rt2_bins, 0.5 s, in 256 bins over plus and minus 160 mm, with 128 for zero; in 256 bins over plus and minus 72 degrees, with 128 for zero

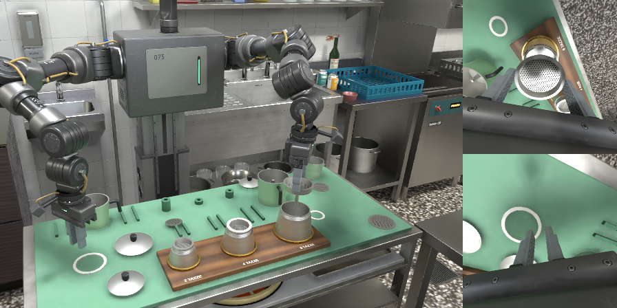R 526 -409 68, -1 -1 -100, -83 -56 1, 19. L 664 163 199, 0 0 -100, 73 -69 0, 81. Base. Camera 1483 -438 727, -82 39 -41, 42 91 3

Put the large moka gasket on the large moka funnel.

0 129 127 107 129 127 128 210 129 126 84 128 128 128 79 128 128 128
